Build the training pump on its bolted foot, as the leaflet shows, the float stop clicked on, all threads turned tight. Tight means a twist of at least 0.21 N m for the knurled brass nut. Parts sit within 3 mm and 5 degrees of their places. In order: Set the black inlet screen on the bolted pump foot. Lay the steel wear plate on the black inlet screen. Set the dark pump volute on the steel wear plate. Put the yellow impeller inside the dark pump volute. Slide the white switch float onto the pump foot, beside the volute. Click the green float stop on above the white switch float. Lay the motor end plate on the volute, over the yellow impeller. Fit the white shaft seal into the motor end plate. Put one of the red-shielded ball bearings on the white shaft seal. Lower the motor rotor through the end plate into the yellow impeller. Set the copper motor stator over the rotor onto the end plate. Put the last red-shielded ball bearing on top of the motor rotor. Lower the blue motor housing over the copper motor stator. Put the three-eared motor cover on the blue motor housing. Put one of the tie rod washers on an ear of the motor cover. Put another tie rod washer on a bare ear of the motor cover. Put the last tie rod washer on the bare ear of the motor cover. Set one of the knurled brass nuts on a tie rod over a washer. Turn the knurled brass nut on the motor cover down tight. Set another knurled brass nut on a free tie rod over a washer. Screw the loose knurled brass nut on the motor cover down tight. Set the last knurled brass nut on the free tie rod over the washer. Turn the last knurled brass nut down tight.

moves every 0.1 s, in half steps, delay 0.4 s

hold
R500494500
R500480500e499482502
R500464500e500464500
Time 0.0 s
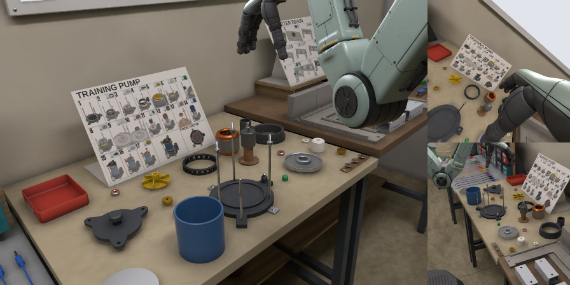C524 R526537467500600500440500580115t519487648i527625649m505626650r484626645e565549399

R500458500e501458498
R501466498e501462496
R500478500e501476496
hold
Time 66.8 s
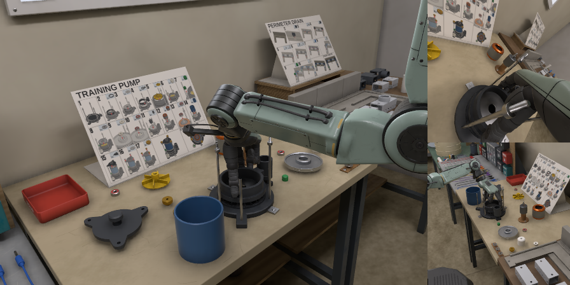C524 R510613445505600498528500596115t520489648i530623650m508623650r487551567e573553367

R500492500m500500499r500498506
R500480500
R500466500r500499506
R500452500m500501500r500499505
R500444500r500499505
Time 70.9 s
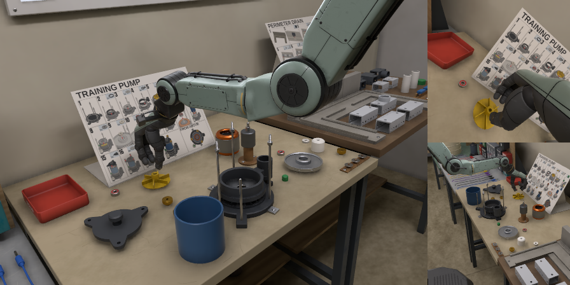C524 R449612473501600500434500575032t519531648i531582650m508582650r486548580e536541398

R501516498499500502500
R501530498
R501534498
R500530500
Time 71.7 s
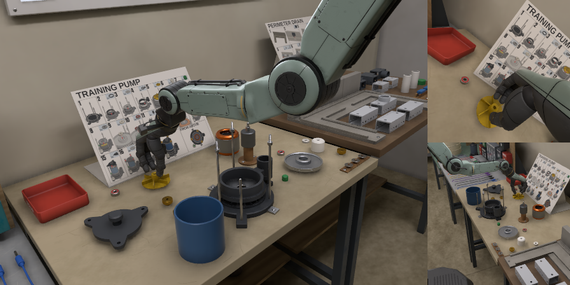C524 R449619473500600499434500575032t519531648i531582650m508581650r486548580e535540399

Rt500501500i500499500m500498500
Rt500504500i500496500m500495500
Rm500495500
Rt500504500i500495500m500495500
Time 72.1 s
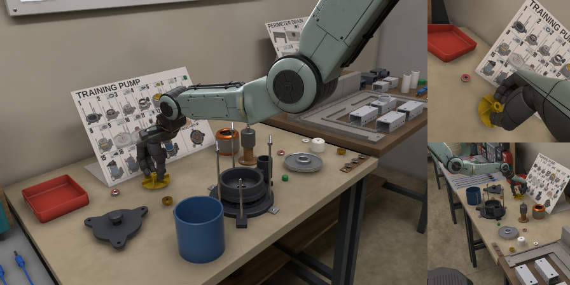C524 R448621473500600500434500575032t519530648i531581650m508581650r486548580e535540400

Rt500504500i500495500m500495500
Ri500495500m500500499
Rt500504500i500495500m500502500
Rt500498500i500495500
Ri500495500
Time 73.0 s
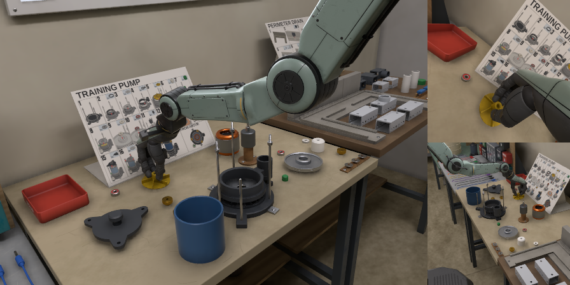C524 R449621473500600500434500575019t519536648i531571650m508577650r486548580e535540399

R500492500t501507498i499495498m500496499r500501497
R500486500t501507498i499494498m500496499r500501497
R500480500t501509498m500495499r500501497
R500476500t501510497i500494498m500495498r500501497
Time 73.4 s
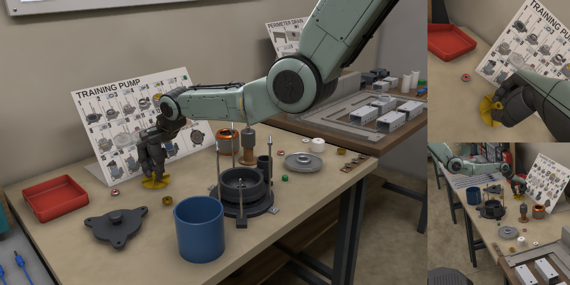C524 R449621473500600500434500575015t519539648i530571650m508575649r486548577e535540399

R500476500t501511497
R500480500t501512496i499494498m499494497r500501498
Rt501513496i498493498m499493497
R500498500
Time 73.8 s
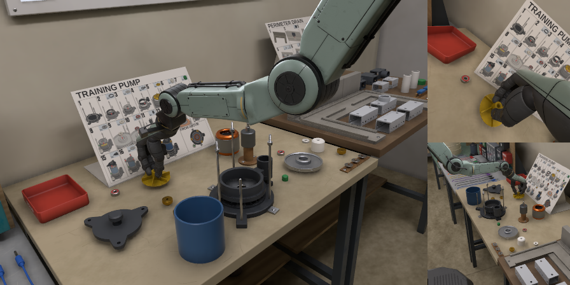C524 R448618473500600500434500575013t519539648i530569649m508573649r486550573e536541399

Rt501515496i499492498m500492497r500500498
hold
R501496498t502517495i499492497m500491496r500501498
R509480494500498500500
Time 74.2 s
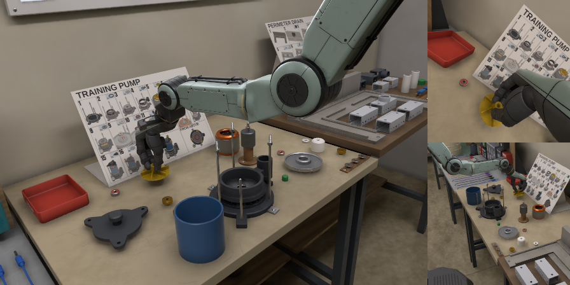C524 R449614473500600500434500575012t519540648i530569649m508573649r486551571e536541398

R522462491500494500500
R540450483498488499500
R556446475498484499500
R568444469498480499500
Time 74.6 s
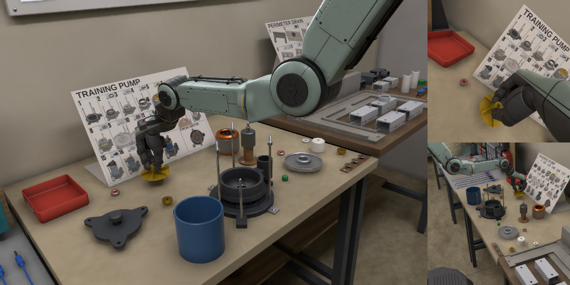C524 R449614472500600500434500575011t518540648i531568650m508574650r486551569e537542397

R576442465497478498500
R579440464497476498500
R578438463497476498500
R579438461495476496500
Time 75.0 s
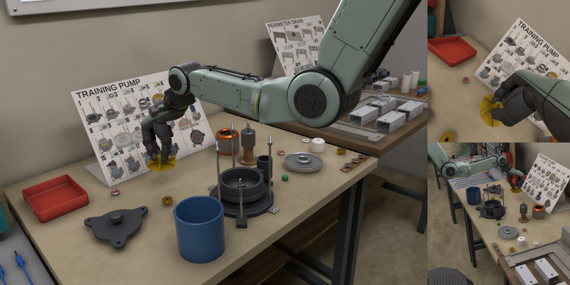C524 R459602468500600500427500569012t518540648i531568649m509574650r486552568e548547391

R580438463495476496500
R580438463497474498500
R580440463497474498500
R581442465495476496500
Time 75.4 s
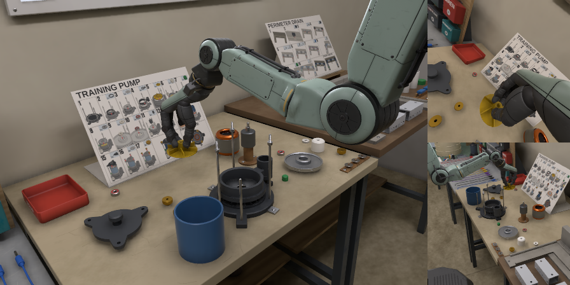C524 R476589460501600499416501555012t518540648i531568649m509574650r486552568e559551384

R578442469496478495500
R568456473496482495500
R552472481495486496500
R536490489497490498500t503517494m499490495r500500499
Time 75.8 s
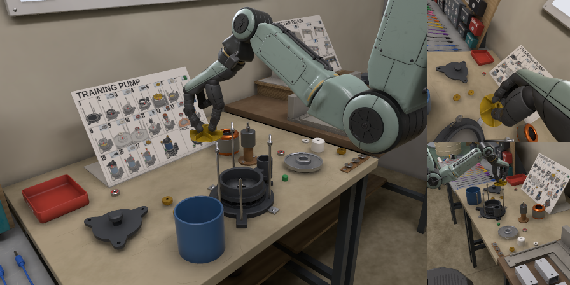C524 R494575451502600499407502538012t518540648i531568649m509574650r486552568e565552379

R522504494498494496500
R512518494
R507530498
R503548500
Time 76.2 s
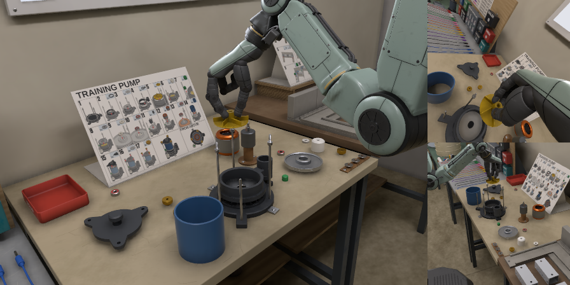C524 R507567446504600498404504526012t518540648i531568649m509574650r486552568e568553378

R500564500
R500574500
R500576500
R500576500
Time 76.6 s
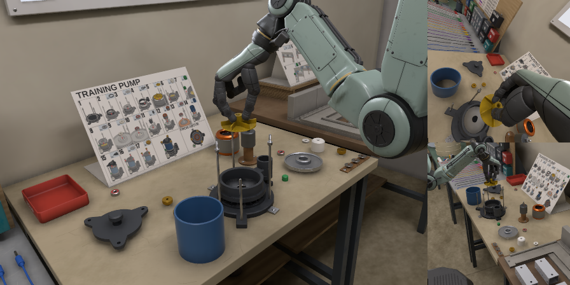C524 R510572445505600497403506524012t519540648i531568649m508573649r486552568e569553375

R500576500
R501576498
R501574498
R502558501
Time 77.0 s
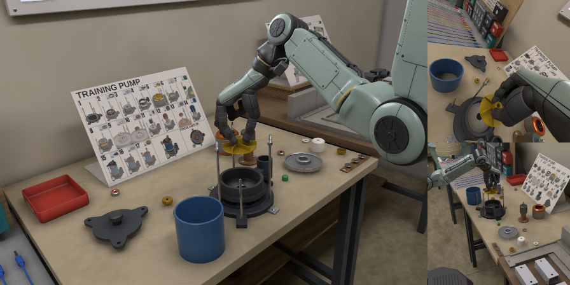C524 R509588445506600496403506524012t519540648i531569649m508573649r486552568e572553370

R500538500
R500522500
R500512500
R500506500
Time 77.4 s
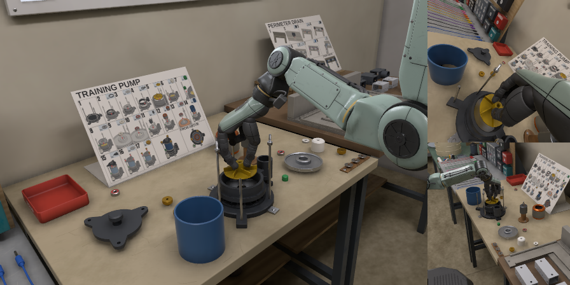C524 R510605445506600496403506524012t519540648i531569649m508573649r486552568e573553367

hold
hold
R500500500
hold
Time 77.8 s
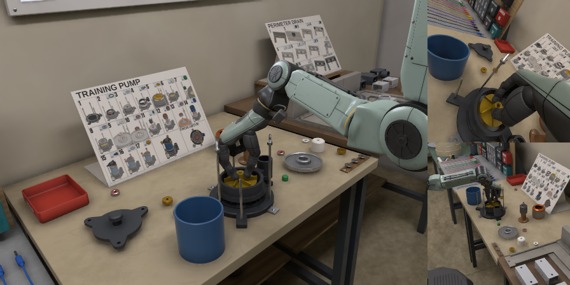C524 R510609445505600497403506524012t519540648i531569649m508573649r486552568e573553367

hold
R503506500499498502500
R504510498496498502500
R503512500
R500510500
R500510500
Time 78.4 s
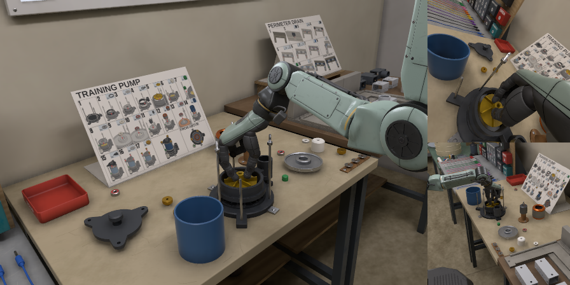C524 R510610445505600497403506523012t519540648i531569649m508573649r486552568e573553367

R500508500
R500506500
hold
hold
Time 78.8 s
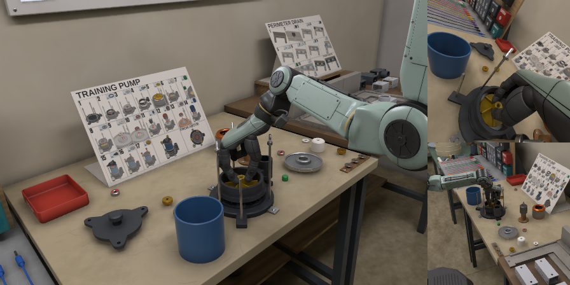C524 R510613445505600495403506523012t519540648i531569649m508573649r486552568e573553367

Rt501509498i499496499m499495498
Rt500500501i500499500m500499500
Rt500499500i500501500m500501500
R500504500
Rt500499500i500501500m500501500
Rt500498500i500502500m500501500
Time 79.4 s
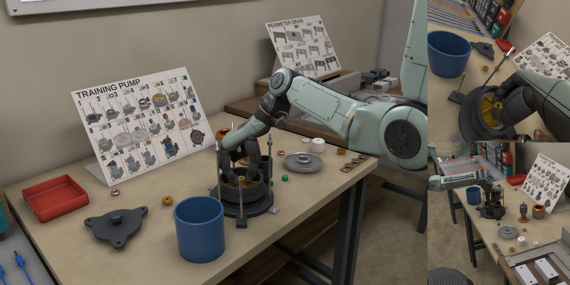C524 R510613445504600495403505523012t519539648i531569650m508573649r486552568e573553367

Rt500495500i500505500m500505500
Rt500494500i500505500
Rt500494500i500503500m500502500
Rm500499500
R500494500t501496500
R500478500
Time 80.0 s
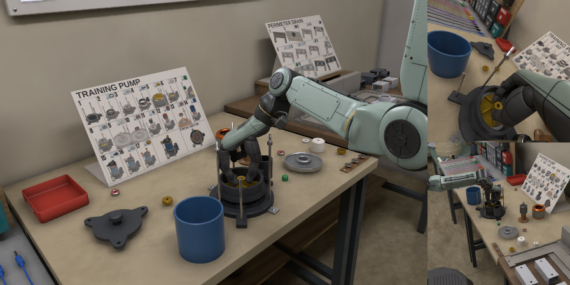C524 R510613445505600495403506523019t519537648i531573650m508578649r486552568e573553367

R500458500t500500501i500503500r500498504
R500440500t500502501m500501500r500497507
R500430500i500503500r500497508
R500426500r500499507
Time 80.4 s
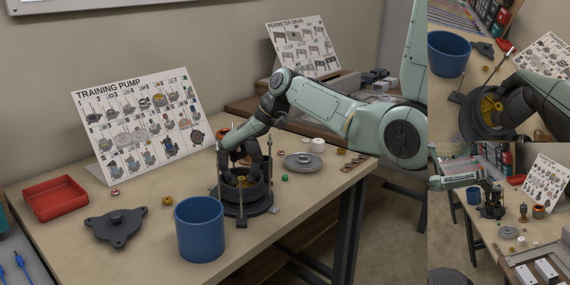C524 R510612445505600495403506523025t519532648i531575650m508578649r486552568e573553367

R500426500r500500505
R500426500
R499426502
R499426502r500500501
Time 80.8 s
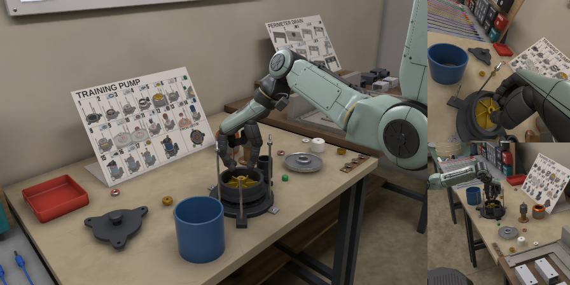C524 R510598445504600496403505523026t519533649i531578650m508578649r486548575e573553368

R504434505t500496500i500504500m500504500
R515446514499502502500t500493500i500508500m500507500
R530468530499504502500t500490500i500510500m500510500
R547494548500504500500t500490500i500510500m500510500
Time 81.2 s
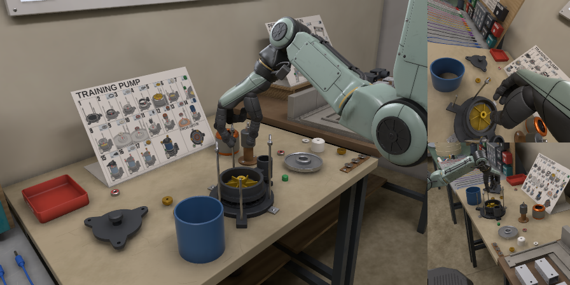C524 R510582445504600496403505523026t519533649i531578650m508579649r486548579e571553373

R560514560500506500500
R568526569500508500500
R572530571502508501500
R572532571503508500500
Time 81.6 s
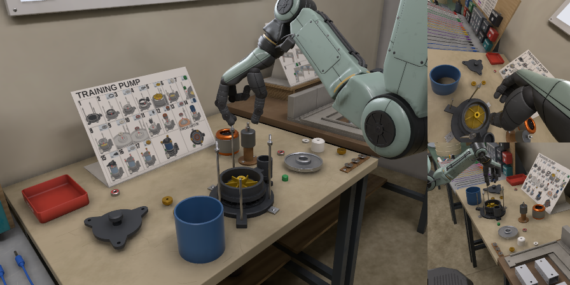C524 R515572450503600496403504525043t519525649i531587650m508587649r486548580e569553378

R570534570503508500500
R570534570503508500500
R572534571503508500500
R572534571503508500500
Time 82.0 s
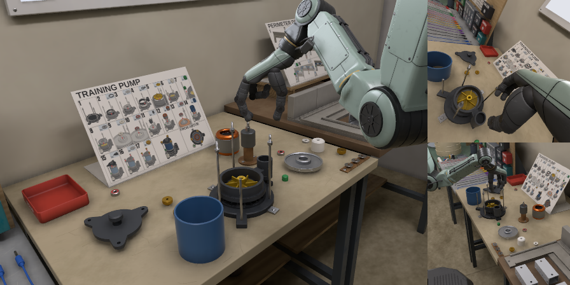C524 R530578465502600496405503530053t519520649i531592650m508592649r486548580e571552385

R570534570503508500500
R570534570504508498500
R570534570504508498500
R570534570503508500500
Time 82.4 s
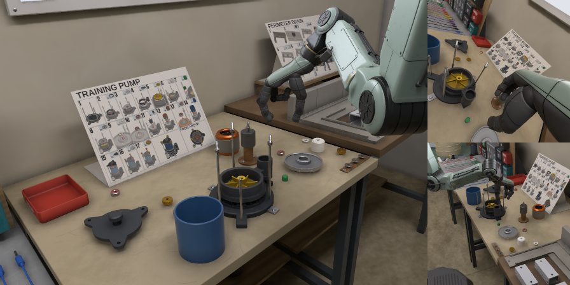C524 R545585480500600496407502536053t519520649i531592650m508592649r486548580e574550394

R569536572503508500500
R567538570504508498500
R562544564504508498500
R553554552503506500500
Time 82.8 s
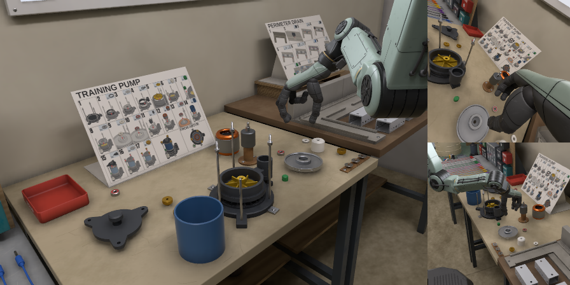C524 R561593496500600497409501541053t519520649i531592650m508592649r486548580e580545406

R535550534503504500500
R514536515
R502522504
R498514499
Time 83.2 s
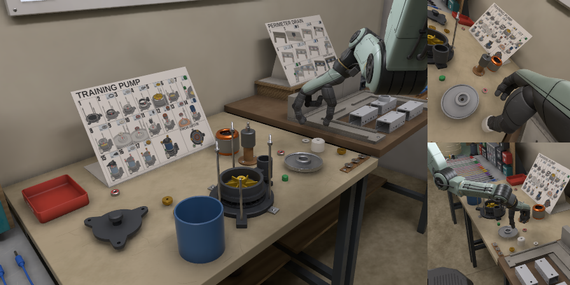C524 R576603510499600498411500546053t519520649i531592650m508592649r486548580e586538420

R498508499
hold
R499502502
R500502500
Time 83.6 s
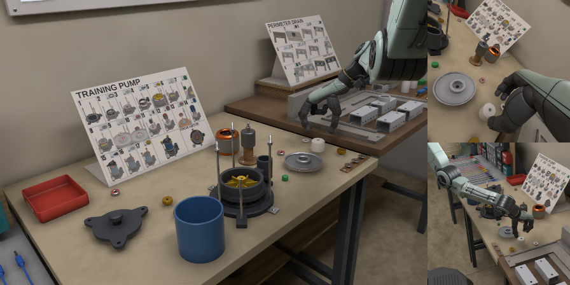C524 R579610513499600499412500548053t519520649i531592650m508592649r486548580e588536422

hold
R500500500
hold
hold
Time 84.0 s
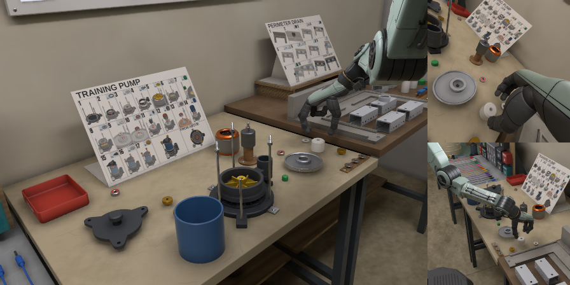C524 R579611513500600499412500548053t519520649i531592650m508592649r486548580e588536422

R498518499
R498536499
R500540497
R500536500
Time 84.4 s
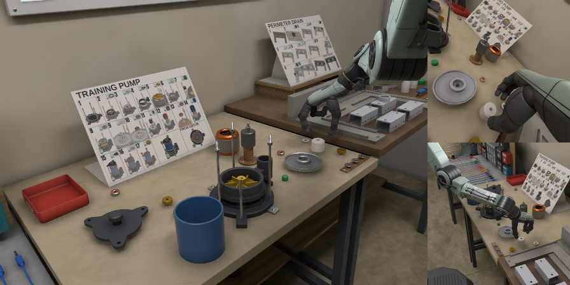C524 R579611513500600499412500548053t519520649i531592650m508592649r486548580e588536422

R500528500
R500518500503500500500
R500508500
hold
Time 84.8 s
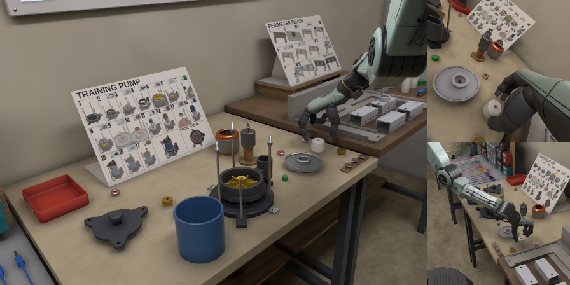C524 R579619513500600499412500548053t519520649i531592650m508592649r486548580e588534425

hold
Rt500503500i500499500m500499500
Rt500506500i500496500m500496500
hold
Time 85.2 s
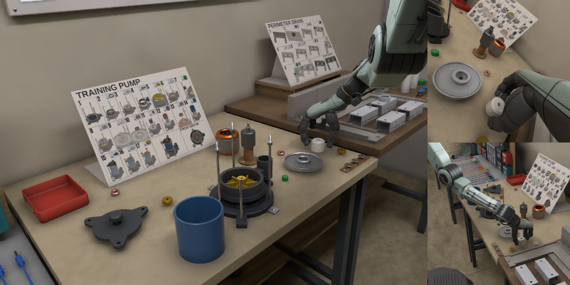C524 R579621513500600500412500548053t519520649i531592650m508592649r486548580e588533426

Rt500505500i500496500m500496500
Rt500504500i500496500m500496500
Rt500504500i500496500m500496500
Rt500504500i500496500m500496500
Rt500501500i500496500m500496500
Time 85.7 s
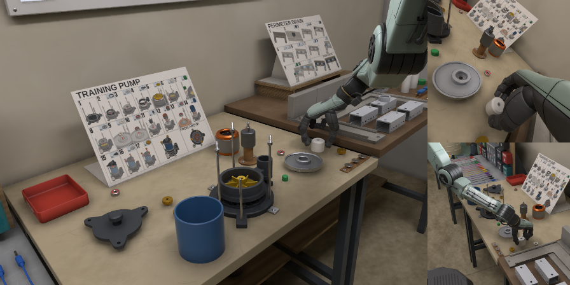C524 R579622513500600500412500548044t519526649i531589650m508589649r486548580e588533425

Rt500502499i499500500m500500501
Rt501507498i499499499m500499499r500500498
Rt501513497i499497499m500497498r500500496
Rt501512498i500494499m500495498
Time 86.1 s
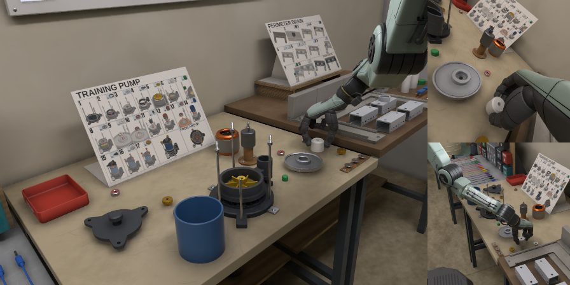C524 R579621513500600500412500548036t519528649i531584650m508584650r486548580e588533425

Rr500500496
Rt500506499i500495499m500496499r500500497
R500498500r500500497
R500492500r500501497
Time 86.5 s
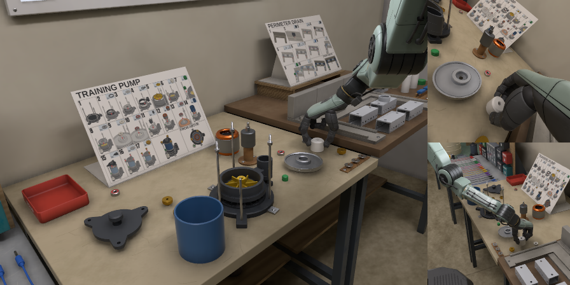C524 R579622513500600500412500548035t520531648i531585650m508585649r486548576e588533425

R500486500i499497500r500501497
R500480500
R498476499r500501497
R498476499
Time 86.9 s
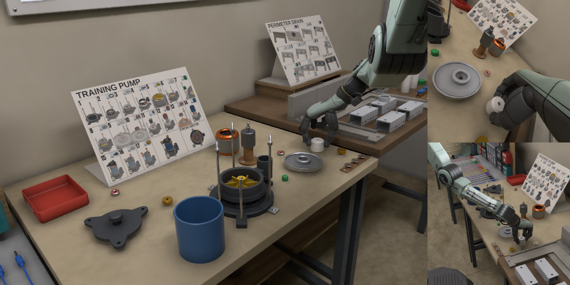C524 R579621513500600500412500547035t519530648i531584649m508584649r486549572e588534425

R500480500
R500488500i500496499m500497499r500502499
hold
hold
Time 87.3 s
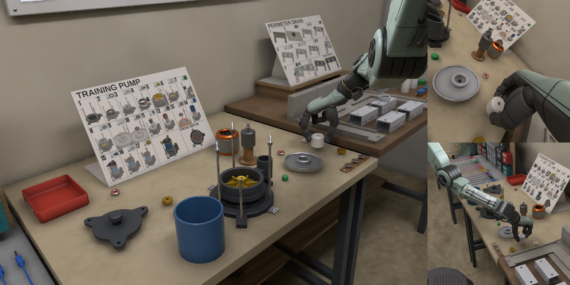C524 R579616513500600500412500548035t519530648i531585650m508584649r486550569e588535423

hold
R493482492
R483462482500496500500
R468452463500490500500
